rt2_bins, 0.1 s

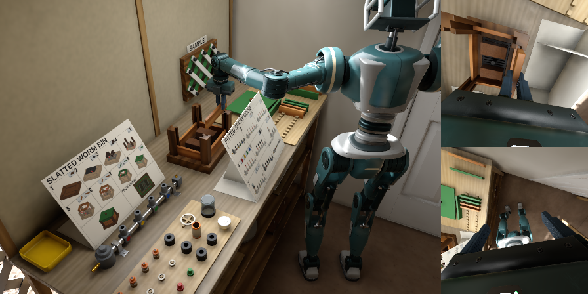R 404 -103 1332, 0 0 -100, 0 -100 0, 110. L 73 646 1089, 0 0 -100, -42 -91 0, 11. Base. Camera -1241 632 1835, 80 1 -59, 1 -100 -1

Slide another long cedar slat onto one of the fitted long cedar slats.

0 128 128 128 128 128 128 0 128 128 125 128 128 128 255 128 128 128
